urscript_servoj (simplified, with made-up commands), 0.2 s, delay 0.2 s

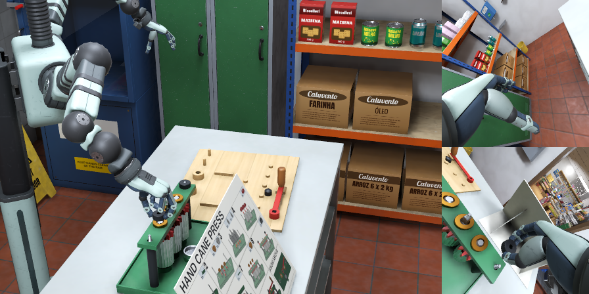R joints 160 50 -103 74 -69 -13 -20, 192 -722 210, 3 -1 -100, 88 -47 3, 23, tips 13 21 104, 20 57 105, 6 57 105, -9 37 47. L joints 151 54 44 118 60 0 -31, 490 275 247, 0 0 -100, -100 0 0, 81, tips 13 10 103, 18 -89 104, 3 -89 105, -11 -90 102. Torso joints 787. Base. Camera -88 -1901 1013, 31 83 -47, 93 -36 -3
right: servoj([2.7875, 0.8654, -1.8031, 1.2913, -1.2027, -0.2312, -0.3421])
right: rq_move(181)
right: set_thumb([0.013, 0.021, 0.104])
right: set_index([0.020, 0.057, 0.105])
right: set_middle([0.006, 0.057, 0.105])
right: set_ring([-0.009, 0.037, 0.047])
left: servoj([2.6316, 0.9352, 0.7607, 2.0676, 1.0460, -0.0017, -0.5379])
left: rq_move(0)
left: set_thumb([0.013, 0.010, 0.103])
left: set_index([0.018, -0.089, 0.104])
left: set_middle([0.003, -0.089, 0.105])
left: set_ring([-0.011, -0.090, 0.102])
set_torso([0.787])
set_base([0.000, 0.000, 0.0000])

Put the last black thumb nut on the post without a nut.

right: servoj([2.8322, 0.9626, -1.8843, 1.2219, -1.2312, -0.2083, -0.3674])
right: rq_move(228)
right: set_thumb([0.014, 0.035, 0.100])
right: set_index([0.019, 0.050, 0.103])
right: set_middle([0.005, 0.050, 0.103])
left: servoj([2.6288, 0.9319, 0.7606, 2.0608, 1.0445, -0.0042, -0.5407])
set_torso([0.786])
set_base([0.000, 0.000, 0.0001])
